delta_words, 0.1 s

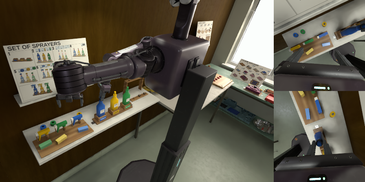R -159 690 949, -16 98 -10, -50 1 87, 24. L -309 641 784, -7 96 25, 97 0 26, 110. Base. Camera 1691, 7 53 84, 99 -13 0

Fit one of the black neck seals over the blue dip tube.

R down 4 tipaway 0 open 16 L right 0 B500500500
